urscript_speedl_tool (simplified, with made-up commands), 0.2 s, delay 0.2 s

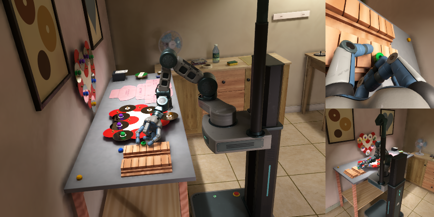R -163 748 1248, -41 45 -79, -89 0 46, 50, tips 0 -33 158, -23 0 98, 0 36 160, 13 0 133. Base. Camera 793, -4 41 91, 100 9 0

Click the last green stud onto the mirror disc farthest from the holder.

speedl(in_tool([-0.007, 0.000, -0.004, 0.00, 0.23, 0.02]), a=5)
rq_move(181)
set_thumb([0.000, 0.000, 0.000])
set_index([0.000, 0.000, 0.000])
set_middle([0.000, -0.005, -0.003])
set_ring([0.000, 0.000, 0.000])
set_base([0.000, 0.000, 0.00])
